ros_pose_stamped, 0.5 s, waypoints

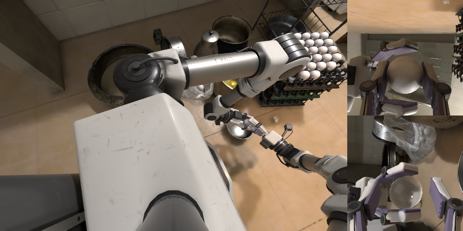R 501 122 210, -25 93 -26, 30 -18 -94, 64. L 497 123 209, 82 -47 -34, 49 87 0, 42. Camera 74 53 875, 13 34 -93, 93 -36 0
right_pose: {position: {x: 0.5009, y: 0.1217, z: 0.2098}, orientation: {x: -0.768, y: -0.197, z: 0.004, w: 0.610}}
right_gripper: {position: 0.0638}
left_pose: {position: {x: 0.4974, y: 0.1233, z: 0.2087}, orientation: {x: 0.208, y: 0.792, z: -0.149, w: 0.555}}
left_gripper: {position: 0.0417}

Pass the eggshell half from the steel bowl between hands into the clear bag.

right_pose: {position: {x: 0.5163, y: 0.0543, z: 0.2283}, orientation: {x: -0.767, y: -0.197, z: 0.003, w: 0.610}}
left_pose: {position: {x: 0.4803, y: 0.1444, z: 0.2156}, orientation: {x: 0.214, y: 0.823, z: -0.125, w: 0.511}}
left_gripper: {position: 0.0420}
